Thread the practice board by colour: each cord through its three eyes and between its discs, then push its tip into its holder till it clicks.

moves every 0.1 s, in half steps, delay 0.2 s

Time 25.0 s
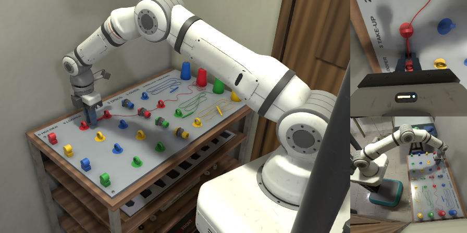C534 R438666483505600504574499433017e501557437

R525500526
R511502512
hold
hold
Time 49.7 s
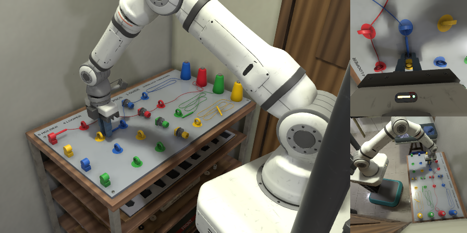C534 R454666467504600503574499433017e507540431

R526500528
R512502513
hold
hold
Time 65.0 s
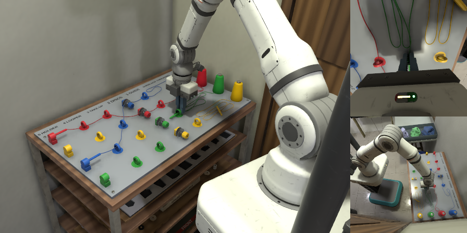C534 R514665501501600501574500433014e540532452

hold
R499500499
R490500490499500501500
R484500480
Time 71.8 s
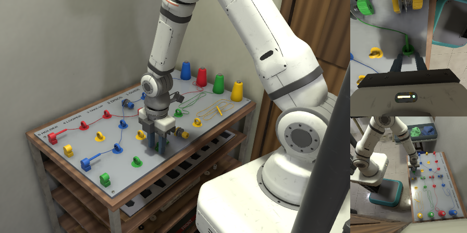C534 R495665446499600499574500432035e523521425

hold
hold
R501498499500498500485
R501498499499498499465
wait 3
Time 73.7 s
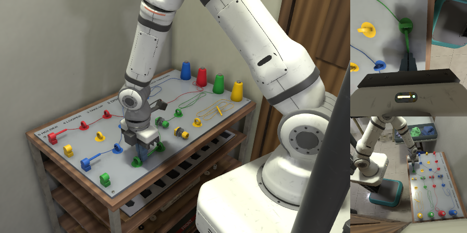C534 R485666435506600506574500433011e514522414

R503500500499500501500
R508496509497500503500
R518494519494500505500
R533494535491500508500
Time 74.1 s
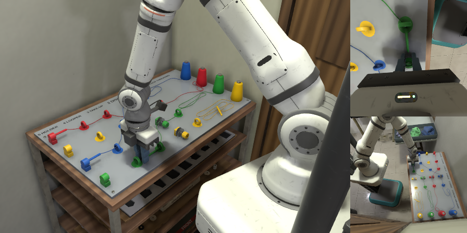C534 R486666435505600505574500433017e515522415

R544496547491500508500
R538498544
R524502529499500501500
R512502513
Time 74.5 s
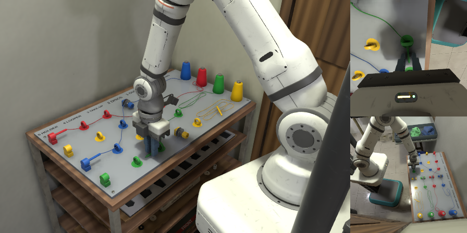C534 R493665444500600500574500433017e522521423

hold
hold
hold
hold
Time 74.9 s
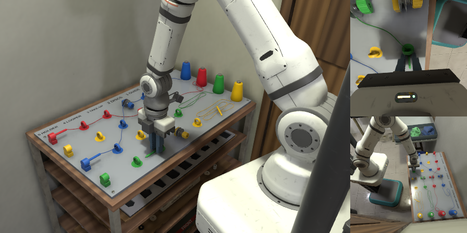C534 R495665445500600499574500433017e523521424

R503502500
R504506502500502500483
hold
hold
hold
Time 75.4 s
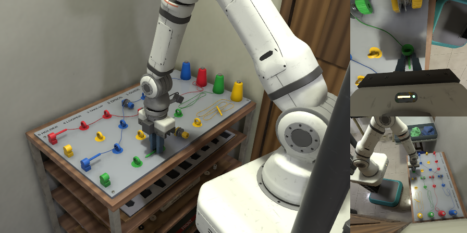C534 R495666445500600499573499432017e522521425

hold
hold
hold
hold
hold
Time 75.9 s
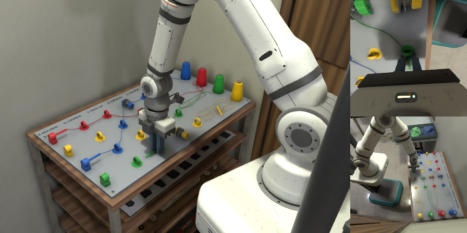C534 R495666446500600499573500432008e522521425

hold
hold
R493496493
R486492485
R482492481
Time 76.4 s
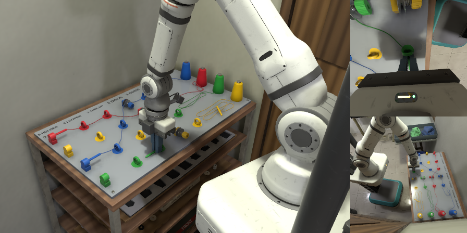C534 R495666445500600499573499432006e522521424

R484492482500498500500
R489494488
hold
hold
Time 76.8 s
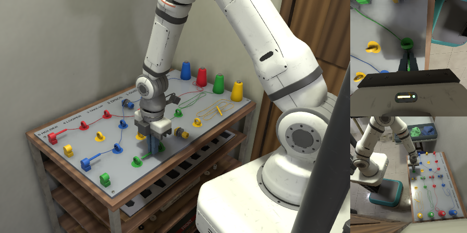C534 R492664442500600500574499433006e521520421

hold
hold
hold
R493502493
R485502484
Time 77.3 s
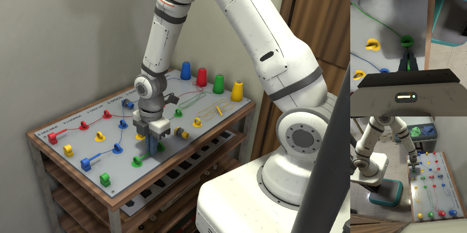C534 R492664441500600500574499433006e521520421

R474502472
R467502465
R471502469
R480502478
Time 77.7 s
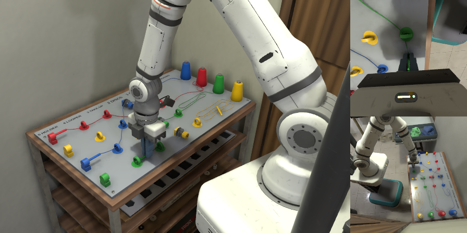C534 R487665436500600500574499433006e518521418

R491502487
R496500493500502500529
hold
hold
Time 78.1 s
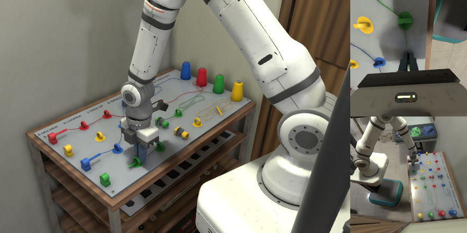C534 R484665433501600500574499432006e516521416

R500500500
hold
hold
hold
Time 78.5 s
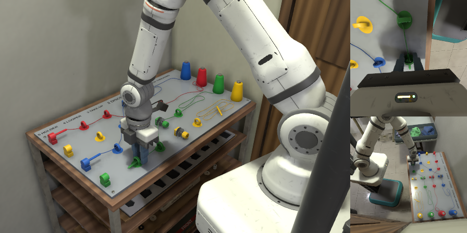C534 R484665433501600500573499432032e516522416

hold
R499500499
R490500490
R481500480
R477500475
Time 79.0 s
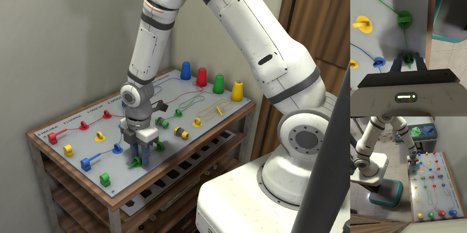C534 R483665432501600500573499432035e515522415

R480500478499500501500
R489500485
hold
hold
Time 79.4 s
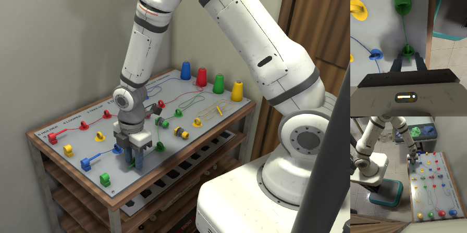C534 R479666428500600499573499432035e513522412

hold
hold
R499502499500498500485
R499504499500498500465
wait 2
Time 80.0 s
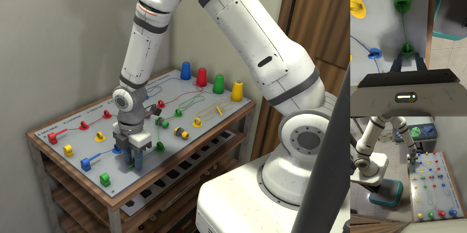C534 R479666427500600499574499433034e513522412

hold
hold
hold
hold
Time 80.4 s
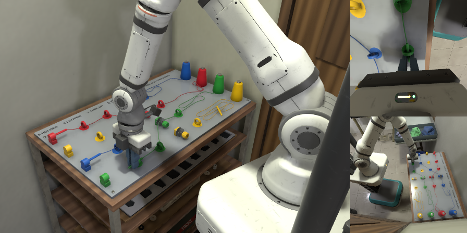C534 R479666427500600499574499433006e513522412

hold
R499500499
R497500497497500503500
R493500493494500505500
R491498487490500510500
R485498481488500511500
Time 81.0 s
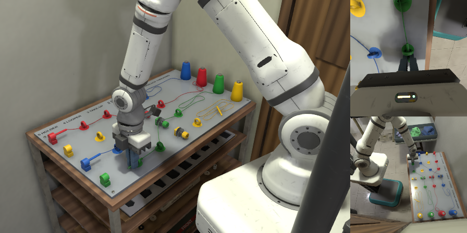C534 R478666427499600498574499433006e513522412

R482500481490500510500
R482500484494500505511
R489500491
hold
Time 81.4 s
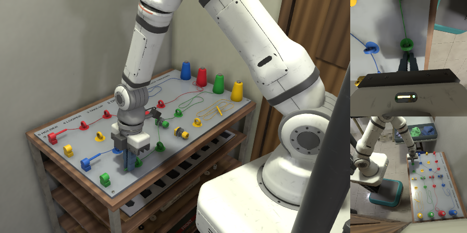C534 R475666423492599491574499433006e513523413

R500500500499500501500
hold
R501498501503500497500
R504496504506500495500
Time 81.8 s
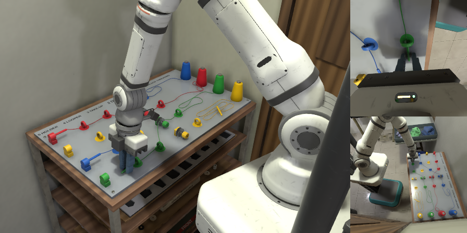C534 R474666422491599490574499433017e513523413

R511494509509500492500
R515494513512500489500
R516498518510500490500
R514502517506500495500
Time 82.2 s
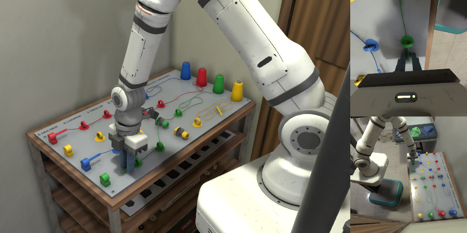C534 R476665424496600495574499433017e513522411

R511502512503500497500
hold
hold
hold
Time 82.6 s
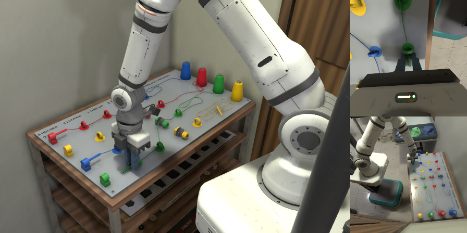C534 R479665427500600499574499433017e513522412

hold
R500504500
R501506501501500501483
R501506501
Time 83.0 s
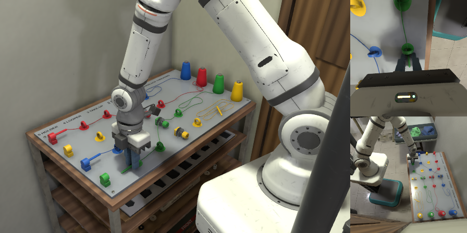C534 R479666427500600499574499433017e513522412

hold
hold
hold
hold
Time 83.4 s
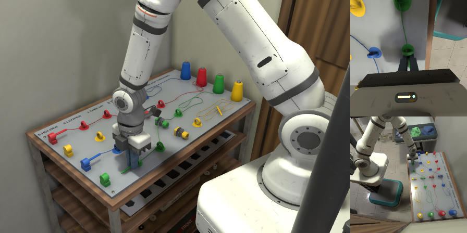C534 R479666427499600500574500433006e513523412

hold
R496494493
R489488485
R477482475
R471478469
R476480471500502500500
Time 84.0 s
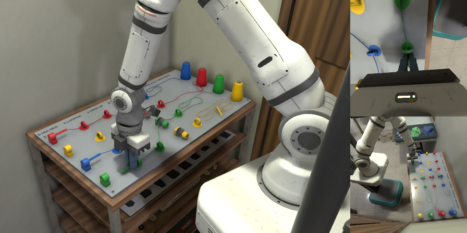C534 R477665425500600500574500433006e513521409

R484484480
hold
hold
R500500500
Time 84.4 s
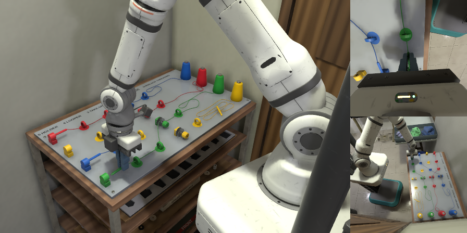C534 R472661420500600500573500432006e513520405

hold
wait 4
R496500496
R489500491499498499500
R486500488
